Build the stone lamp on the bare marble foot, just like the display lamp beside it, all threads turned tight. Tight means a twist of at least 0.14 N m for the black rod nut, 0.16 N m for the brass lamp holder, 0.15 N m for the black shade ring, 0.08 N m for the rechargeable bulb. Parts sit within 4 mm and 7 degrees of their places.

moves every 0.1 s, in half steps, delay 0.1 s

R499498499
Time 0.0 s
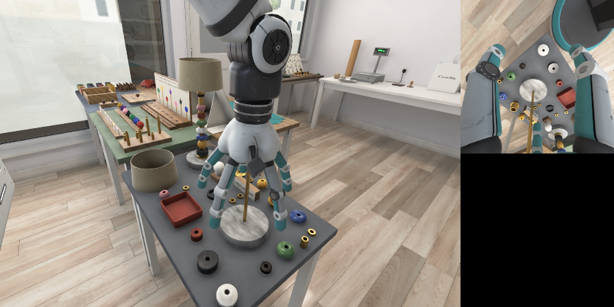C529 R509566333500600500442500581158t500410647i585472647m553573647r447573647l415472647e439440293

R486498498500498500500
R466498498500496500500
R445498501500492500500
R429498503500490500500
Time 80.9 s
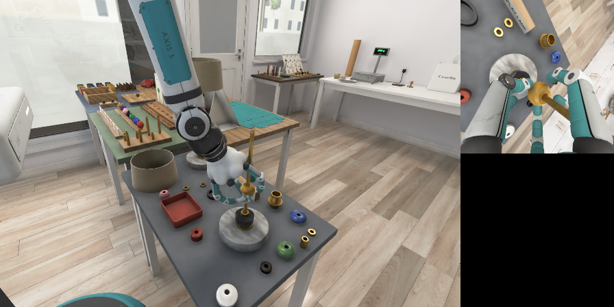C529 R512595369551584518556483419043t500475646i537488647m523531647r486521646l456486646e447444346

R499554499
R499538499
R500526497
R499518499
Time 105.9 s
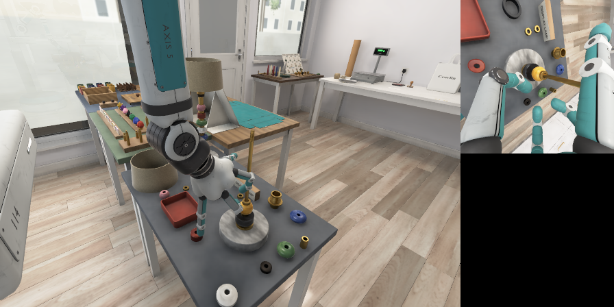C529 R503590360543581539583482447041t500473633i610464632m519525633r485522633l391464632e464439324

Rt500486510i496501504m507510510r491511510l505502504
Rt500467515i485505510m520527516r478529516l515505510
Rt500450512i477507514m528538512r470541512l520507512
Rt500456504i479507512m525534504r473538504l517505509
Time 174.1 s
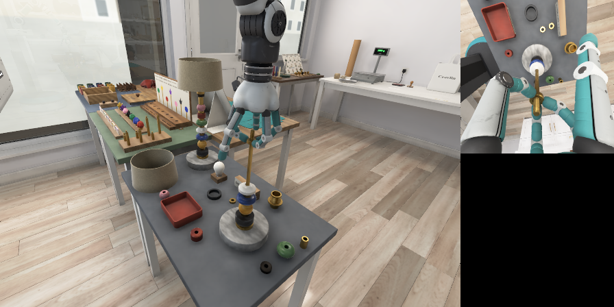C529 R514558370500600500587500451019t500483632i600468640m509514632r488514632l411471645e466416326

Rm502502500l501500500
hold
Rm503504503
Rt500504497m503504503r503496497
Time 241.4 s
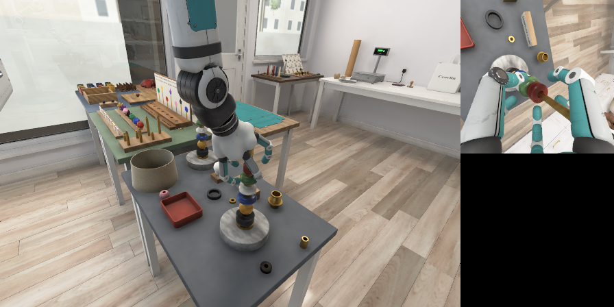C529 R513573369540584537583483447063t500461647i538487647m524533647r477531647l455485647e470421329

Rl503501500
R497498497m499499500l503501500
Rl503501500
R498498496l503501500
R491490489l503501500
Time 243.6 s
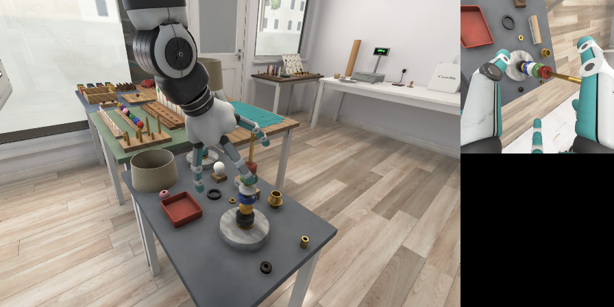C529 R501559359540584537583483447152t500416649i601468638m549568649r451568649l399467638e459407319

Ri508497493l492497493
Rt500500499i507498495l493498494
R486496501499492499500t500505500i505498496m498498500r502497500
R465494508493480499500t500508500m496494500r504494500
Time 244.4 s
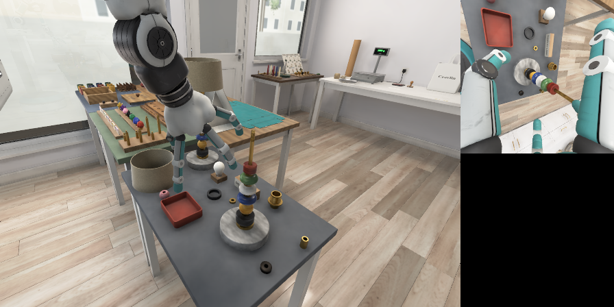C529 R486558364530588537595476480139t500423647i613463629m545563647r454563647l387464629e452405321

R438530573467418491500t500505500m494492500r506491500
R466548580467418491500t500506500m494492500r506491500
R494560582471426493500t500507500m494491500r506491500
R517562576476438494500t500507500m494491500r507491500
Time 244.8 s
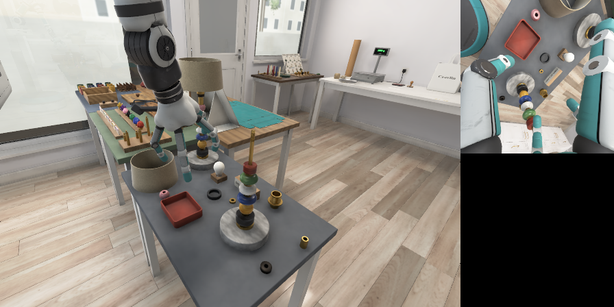C529 R475569383515595528582472550114t500431647i613463629m537552647r463551647l387464629e449413336

R528562573477446495500t500508500m494491500r507491500
R535568574477446498500t500508500m494491500r507491500
R541574579479442499500t500508500m493491500r507491500
R545576580480442501500t500508500m493491498r507491497
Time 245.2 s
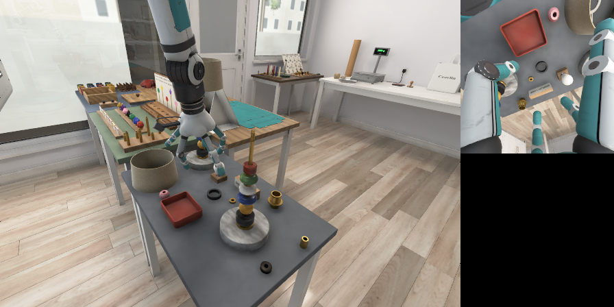C529 R481582398509598517558481580093t500440647i613463629m531542647r470542647l387464629e454426346

R544572579480444501500t500508500m493491494r507490493
R541566574483446503500t500509499m493491490r507491489
R536558567487452505500t500510499m494491488r506491489
R530544550490464505500t500511495m494492491r506492492
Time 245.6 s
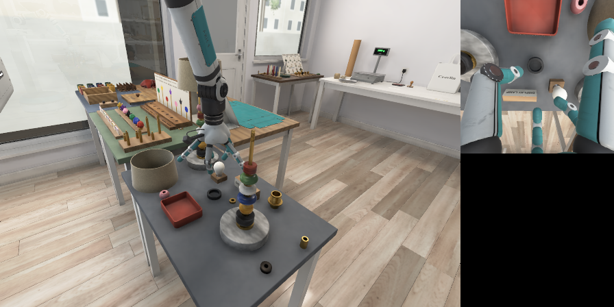C529 R490599414502600504520496598066t500451647i613463629m522530639r479529638l387464629e460450357

R521528533493476502500t500511491m494492495r506492496
R509512517t500511489m496495499r502497499
R502500504501496499500t500510491r502497500
Rt500510495m498497500r502497500
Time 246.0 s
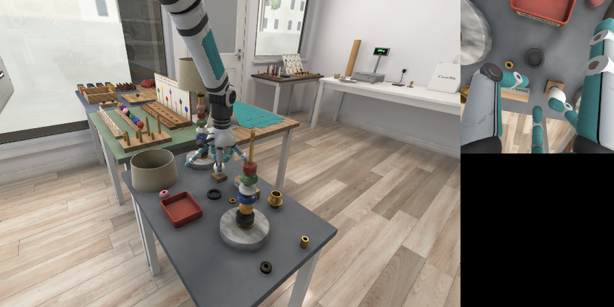C529 R494604421500600499505501600043t500465636i613463629m516522633r484522633l387464629e462465361

Rt500509498
Rt500502501m499499499r500499499
Rt500499499i498501502m496495497r503495497l502500502
Rt500502499i499500500m500499500r500499500l500499500
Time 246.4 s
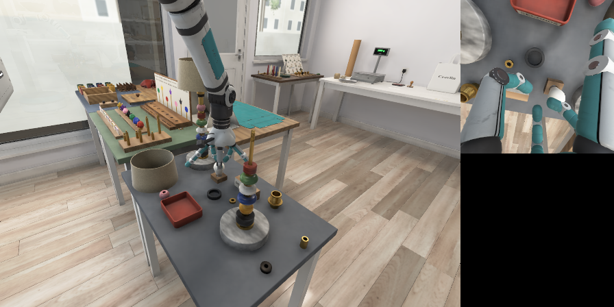C529 R494604421500600500504500600033t500473633i613463629m514519632r486519632l387464629e462465361

R500498500m500500501r500500501
Ri501500499
R500498497
Rt500501500
Rr500501500
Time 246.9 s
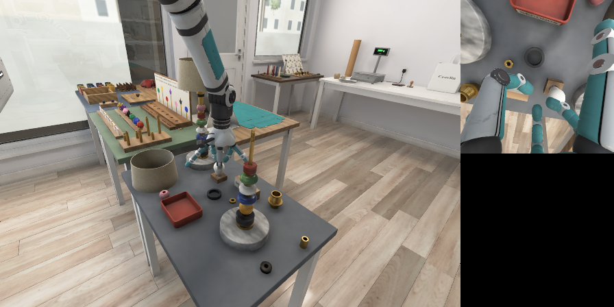C529 R494604421500600500504500600031t500476632i613463629m513519633r486518632l387463629e462465361

Rl502501502
Rl515505512
Rl517506513
Rl517506512
Rl513505508
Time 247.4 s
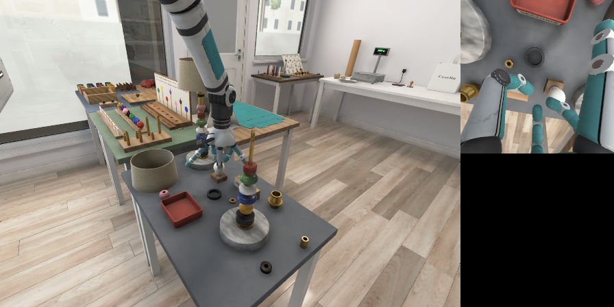C529 R494604421500600500504500600031t500477632i613464629m513519633r486519633l403468641e462465361

Rl510503505
Rl507502503
Rl505501501
hold
hold
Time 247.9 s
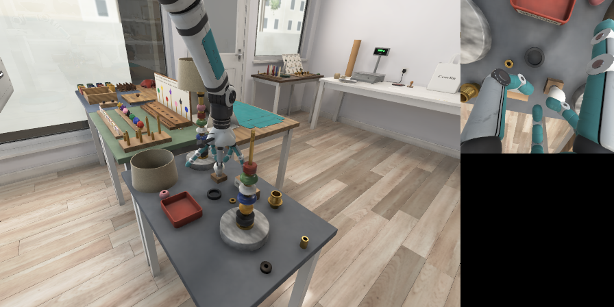C529 R494604421500600500504500600031t500477632i613464629m513519633r486519633l414472646e462465361

R491516492500510500500
R481536485500520500500
R472554477501526501500
R469564474501530501500
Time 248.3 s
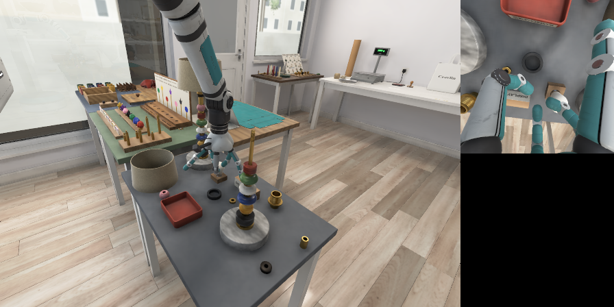C529 R491610419500600500514500599031t500477632i613464629m513519633r486519633l415472646e461467361

R475566480500522500500
R487558491500512500500
R494544495
R498530496
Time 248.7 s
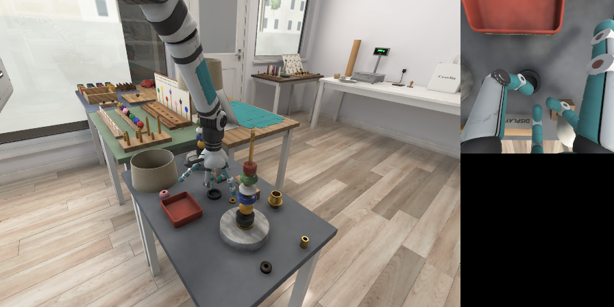C529 R487624416500600499528501596031t500477632i613464629m513519633r486519633l415472646e460477363

R500520497501500499500
R500516497
R500508497
R500502497l502501501
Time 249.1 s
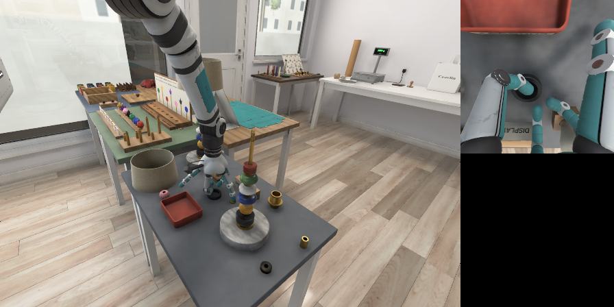C529 R487628416501600500528500596031t500477632i613464629m513519633r486519633l412471645e460482363

Rl504502503
Rl506504504
Rl508505505
Rl510506505
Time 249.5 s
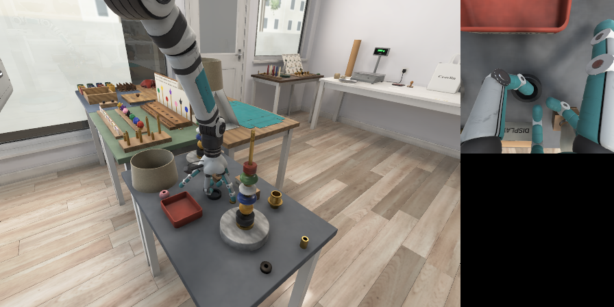C529 R487628416501600499528500596031t500477632i613464629m513519633r486519633l412471646e460483363

Rl512506504
R496502496l506503502
R483502492502498504500l501501499
R471504487502496504500l499499498
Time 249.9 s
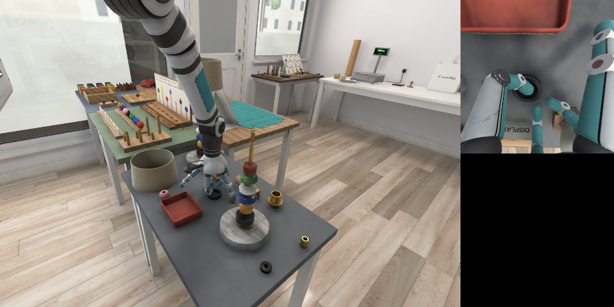C529 R486628415501600499528501596031t500477632i613464629m513519633r486519633l413474647e459482363

R467502486503496503500l500497498
R468498484503496503500l505496500
R474494487l509496503
R481486491500498503500l512498505
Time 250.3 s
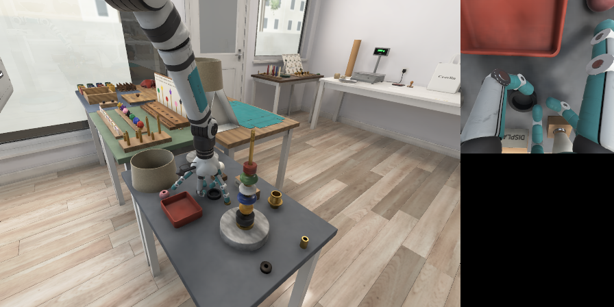C529 R480628413501600500525500597031t500477632i613464629m513519633r486519633l412470644e457479364

R491472495l508500505
R499458499l502503502
R501456499l496503499
R500464497l495503498
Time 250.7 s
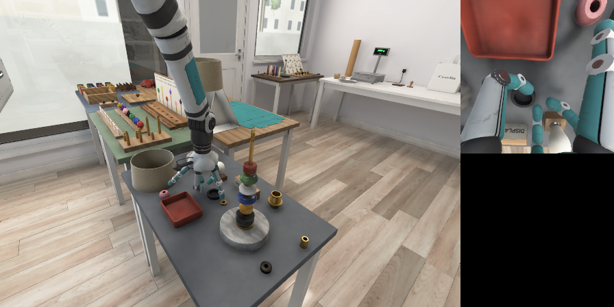C529 R478622413500600500524500597031t500477632i613464629m513519633r486519633l420470649e457473364

R500480497l495501498
hold
hold
R510496493500518500500l478493487
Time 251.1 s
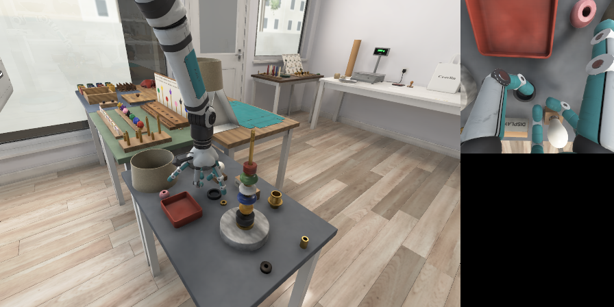C529 R478619413500600500524500597031t500477632i613464629m513519633r486519633l415472647e457469364

R521492484500540500500l479493488
R535490478501560499500l483495490
R541490473501576499500l489497492
R547492470500586500500l492497493
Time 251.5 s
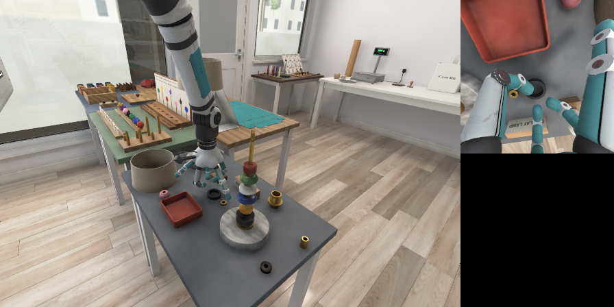C529 R484618409500600500556500583031t500477632i613464629m513519633r486519633l394466635e459468362

R550490467500590500500
R548490469500586500500l497499497
R541490473500576500500
R529492481500558500500
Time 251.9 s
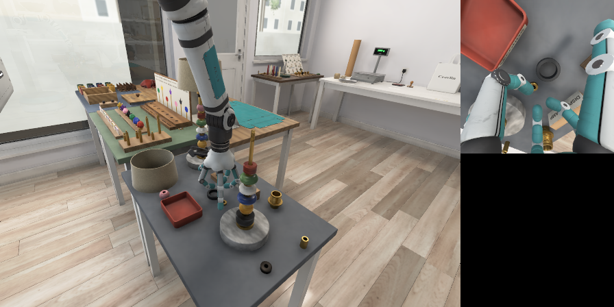C529 R494616403500600500595500532031t500477632i613464629m513519633r486519633l388463629e466466358

R519494485500538500500
R508496491500518500500
R503498497
hold
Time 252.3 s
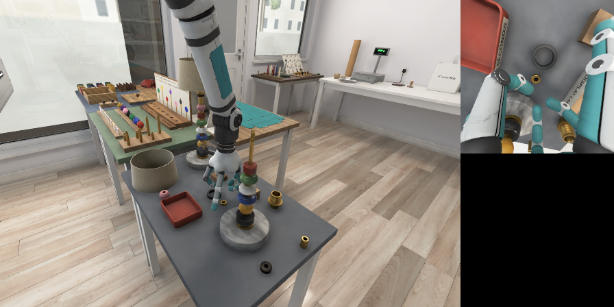C529 R498615401500600500600500508031t500477632i613464629m513519633r486519633l387463629e469465356

hold
R500498497
R498502496501496499500
R497506494501494499500
R496508493500494500500
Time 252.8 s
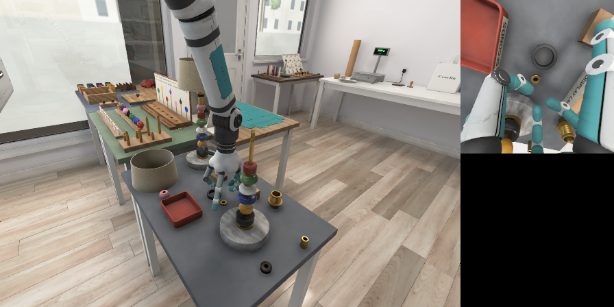C529 R498616401500600500600500509031t500477632i613464629m513519633r486519633l387463629e469466356

R497508494
R500508497500498500500
R500510497
R500510497
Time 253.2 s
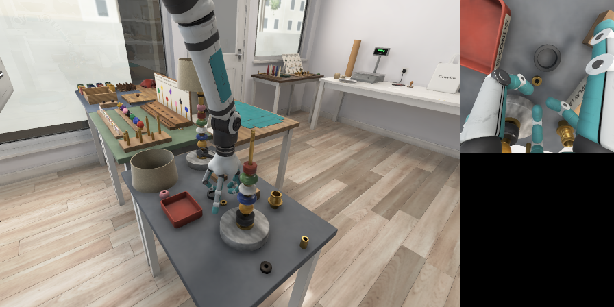C529 R498618400500600500599500512031t500477632i613464629m513519633r486519633l387463629e469467357

R499510499
R499508499
R500508497
R500508497
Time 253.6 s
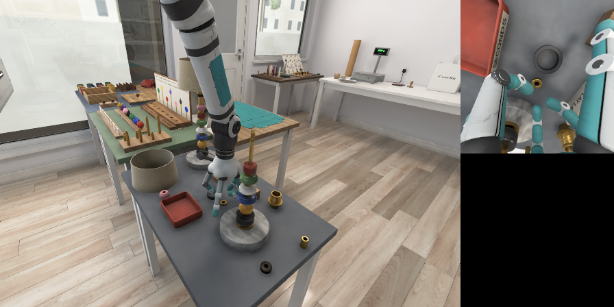C529 R498621400500600500599500512031t500477632i613464629m513519633r486519633l387463629e469470357

R500510497
R500510497
R500508497
R499508499
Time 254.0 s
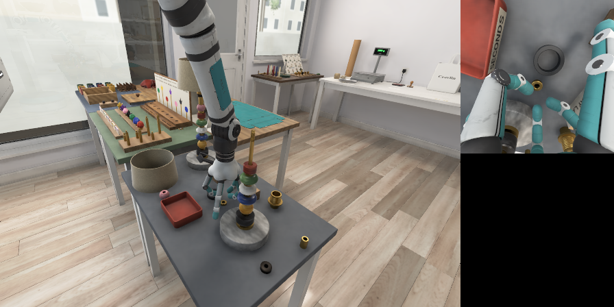C529 R498623400500600500599500512031t500477632i613464629m513519633r486519633l387463629e469472357

R499510499
R500510497
R500508497
R500508497
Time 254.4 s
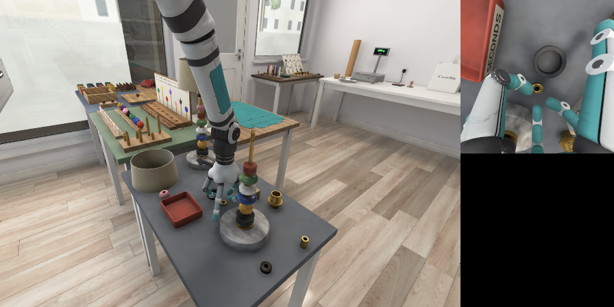C529 R498626400500600500599500512031t500477632i613464629m513519633r486519633l387463629e469475357

R500510497
R500510497
R499508499
R499508499
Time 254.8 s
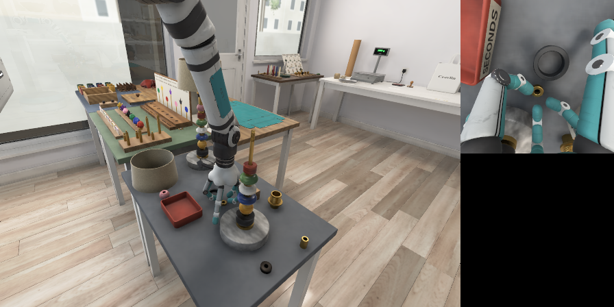C529 R498628400500600500599500512031t500477632i613464629m513519633r486519633l387463629e469477357

R500510497
R500510497
R500508497
R500508500
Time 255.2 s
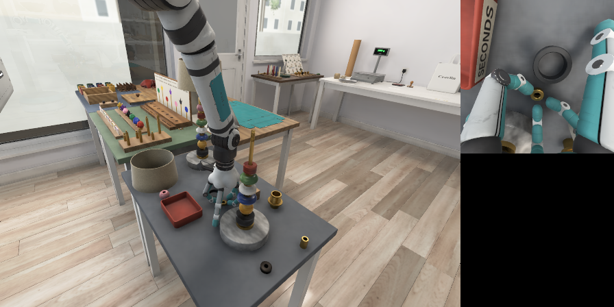C529 R498631400500600500599500512031t500477632i613464629m513519633r486519633l387463629e469480357

R499508499
R500510497
R500508497
R500504497
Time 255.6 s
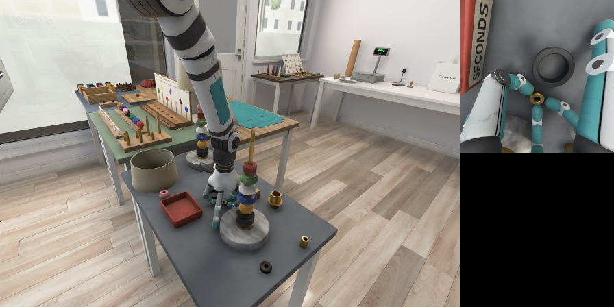C529 R498633400500600500599500512030t500477632i613464629m513519632r486519632l387463629e469482357

hold
Rm501501501
Rt500499501r500501501
Rt500501501m499499501r501499501
Rt500505501m498497501r503496501
Rt500508501r503497501
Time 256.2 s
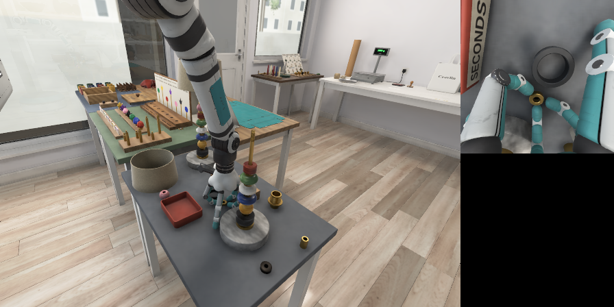C529 R498633400500600500599500512027t500479632i613464629m513517632r487517632l387463629e469482357

Rt500504501m497496501r503497501
Rt500499500m497496500r500500501
Rm497496500
Rt500503498i499500501m499499498r502498498l501500501
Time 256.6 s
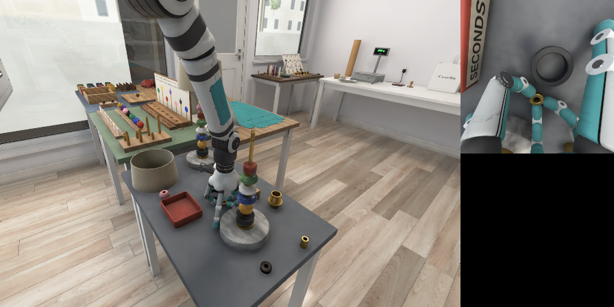C529 R498633400500600500599500512020t500481632i613464629m510513632r488515632l387463629e469482357

Rt500509496i495502505m498497497r504495497l506502505
Rt500512493i494502505m496495495r506493494
Ri494502505m496494495r506492495l506502505
Ri494502505l506502505
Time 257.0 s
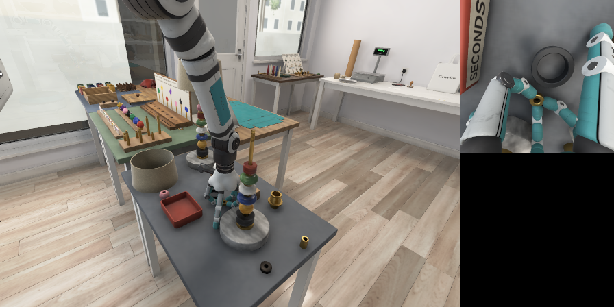C529 R498633400500600500599500512018t500484631i609465632m510514631r489515631l391465632e469482357

Ri494502505r505491495
Rl506502505
hold
hold
R498488496
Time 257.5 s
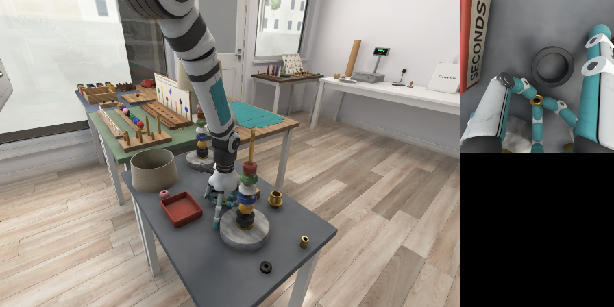C529 R498633400500600500599500512018t500484631i609465633m510513631r490515632l392465633e469483357

R498472496
R501446499i494502505m495494496r504491494l506502505
R504424496500504500500i494502504l506502504
R514400494500510500500i494502504l506502504
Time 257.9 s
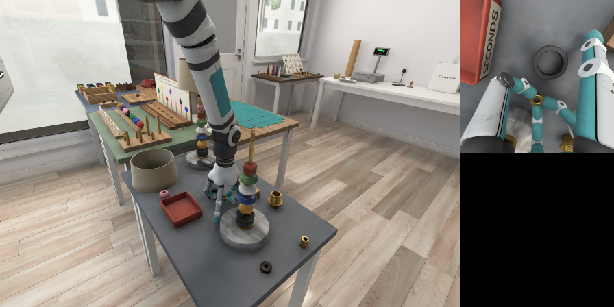C529 R498625400500600500599500512018t500484632i603467638m510513631r489515632l398467638e469476357

R521386489500516500500
R524380489500518500500i496501502l504501502
R525380491500518500500
R525380491499518501500i496501502l504501502
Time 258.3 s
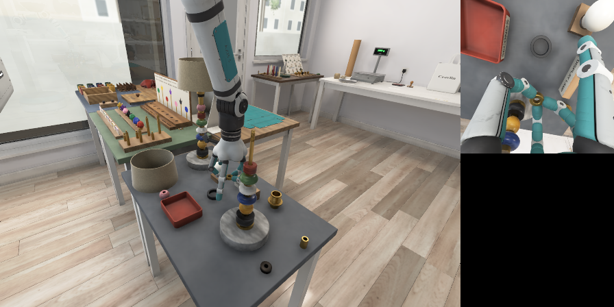C529 R502601399500600501600500500018t500484632i596469642m510513631r489515632l404469642e470455353

R525380491499518501500i496501502l504501502
R525380491500518500500
R525380488500520500500i496501502l503501501
R523380481499520501500
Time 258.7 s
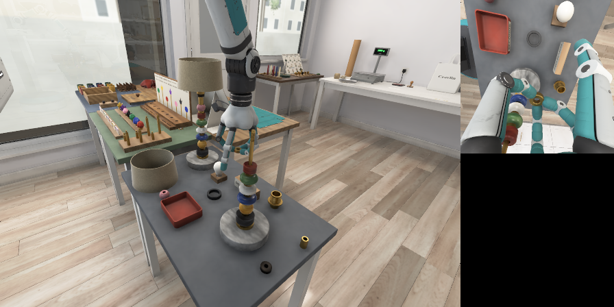C529 R508575397500600501599500486018t500484632i592470644m510513631r489515632l408470644e468436345

R523384472499522501500m496495496l502501501
R521392451500524500500
R517406429500528500500
R511428415500528500500
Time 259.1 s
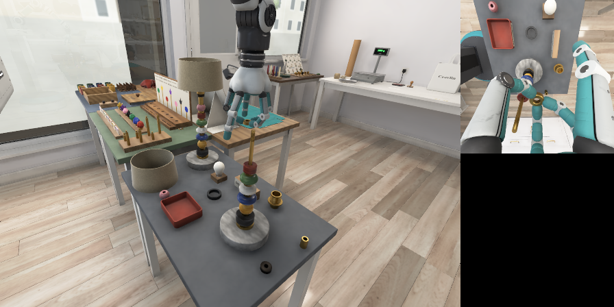C529 R513551389500600501595500469018t500484632i590471645m510513631r489515632l410471645e464420334

R507450411497526500500
R503470426497520500500
R500482450499514501500
R499492475500508500500
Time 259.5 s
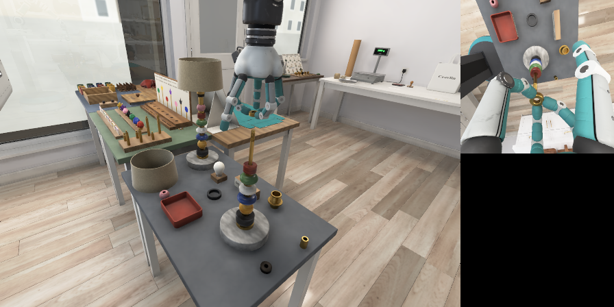C529 R514541372500600500588500453018t500484632i590471645m510513631r489515632l411471645e460409322

hold
hold
hold
R500518500
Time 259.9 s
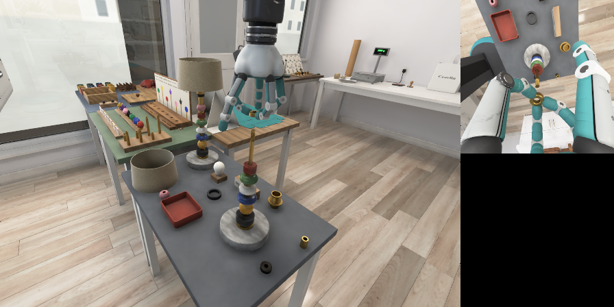C529 R514541371500600500587500451018t500484632i590471645m510513631r489515632l411471645e459408320

R500538500t500507495i499500500m497496497r503492495
R501540499r502492495
R501530499t500506496m498497498r502493496
R500522497500500500500
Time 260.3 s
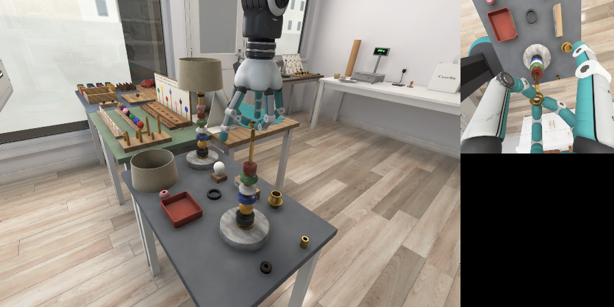C529 R514548371500600500587500451018t500484632i589471645m509513631r488514632l411471645e462411322

R498518496m499498499r503494496
R498520496t500506496
R500524497
R501526499
